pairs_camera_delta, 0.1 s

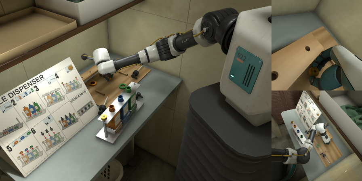R -150 -74 1314, 0 77 64, 26 -61 75, 19, tips 15 31 124, 24 66 125, 7 64 125, -10 40 58, -21 40 53. Base. Camera 808, 0 -77 -63

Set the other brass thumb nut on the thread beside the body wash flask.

position x=+2 y=-9 z=-22 rotation rx=+3.3 ry=-2.0 rz=-0.3 grip=-15 thumb thumb_x=+0 thumb_y=+11 thumb_z=-3 index index_x=-1 index_y=-6 index_z=-1 middle middle_x=+0 middle_y=-6 middle_z=-2 ring ring_x=+0 ring_y=+1 ring_z=-1 little little_x=+0 little_y=+1 little_z=-1 | base forward=+0 left=+0 turn_left=+0.0
